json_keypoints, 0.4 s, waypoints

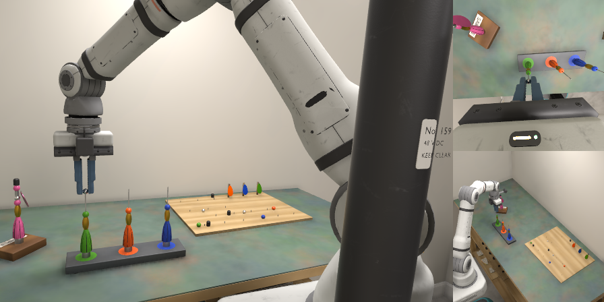R 478 381 178, 1 -1 -100, 9 -100 1, 10. Base. Camera -245 342 376, 92 -36 -15, -35 -93 6
{"arm": {"points": [477.6, 382.5, 297.6, 476.9, 396.4, 177.4, 479.6, 366.1, 177.8]}, "base": [0.0, 0.0, 0.000]}

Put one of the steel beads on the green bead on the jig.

{"arm": {"points": [476.9, 382.3, 269.3, 476.7, 391.2, 149.2, 478.5, 370.8, 149.4]}, "base": [0.2, 0.0, 0.000]}
